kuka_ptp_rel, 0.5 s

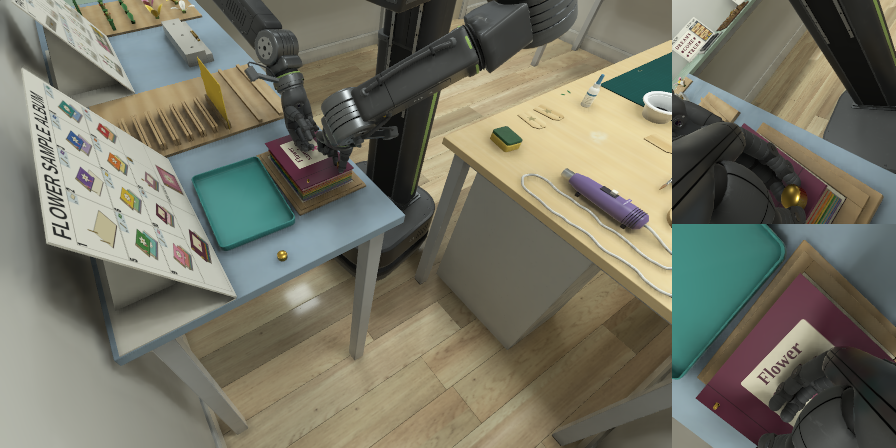R joints 83 11 -113 98 -120 28 27, 448 166 885, 22 95 -22, -5 -21 -98, 18, tips 13 24 105, 20 55 105, 5 54 105, -8 34 56, -18 33 50. L joints 94 55 -124 93 132 -62 -104, 426 244 860, 1 1 -100, 51 86 1, 11, tips 11 -28 104, 20 -52 105, 5 -50 105, -8 -34 55, -18 -33 49. Torso joints 730. Base. Camera 836 664 1368, -44 -46 -77, -73 68 1

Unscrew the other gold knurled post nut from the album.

R: PTP_REL {A1 0.09, A2 -0.03, A3 -0.04, A4 -0.09, A5 0.27, A6 -0.08, A7 -0.17}
R: GRIP(22.6)
L: PTP_REL {A1 4.96, A2 11.71, A3 -6.80, A4 18.60, A5 -41.40, A6 29.15, A7 73.80}
L: GRIP(0.0)
L: SET_thumb({thumb_x 0.5, thumb_y -2.7, thumb_z -0.6})
L: SET_index({index_x -0.3, index_y 0.9, index_z -0.4})
L: SET_middle({middle_x 0.0, middle_y 1.6, middle_z -0.5})
L: SET_ring({ring_x 0.0, ring_y 0.0, ring_z -2.5})
L: SET_little({little_x 0.1, little_y -0.5, little_z -3.9})
